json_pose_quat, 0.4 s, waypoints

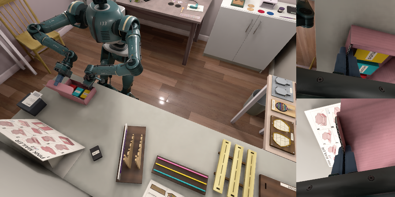R 557 -44 189, 94 7 -35, -35 -2 -94, 2. L 404 49 43, 3 -33 -94, 100 8 1, 2. Base. Camera 868 756 976, -50 -24 -83, -45 89 1
{"right": {"position": [0.557, -0.044, 0.189], "rotation": [0.420, -0.601, 0.558, -0.388], "gripper": 0.002}, "left": {"position": [0.404, 0.049, 0.043], "rotation": [0.126, 0.670, 0.723, -0.111], "gripper": 0.002}, "base": [0.000, 0.000, 0.000]}

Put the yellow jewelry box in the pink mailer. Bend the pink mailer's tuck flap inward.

{"right": {"position": [0.525, -0.048, 0.200], "rotation": [0.344, -0.645, 0.604, -0.319], "gripper": 0.001}, "left": {"rotation": [0.123, 0.669, 0.725, -0.113], "gripper": 0.000}}
